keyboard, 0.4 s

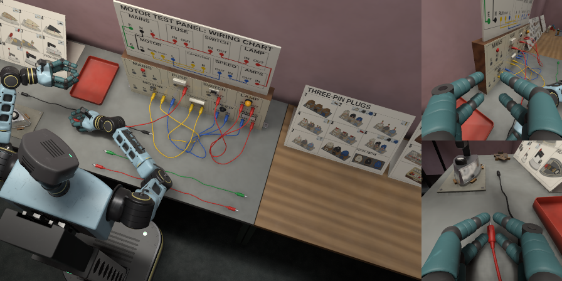R -534 1654 794, -84 42 33, 36 0 93, 3, tips 18 -10 131, 19 9 131, -19 13 132, -19 -13 132. L -483 1411 866, 92 29 27, 28 0 -96, 22, tips 19 19 131, 19 -19 131, -19 -19 131, -19 19 131. Base. Camera 1682, 2 92 39, 100 -2 0

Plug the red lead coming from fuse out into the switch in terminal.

R> d44 r51 s8 i5 e8 l1 middle 0 -2 -1 ring 0 2 -1
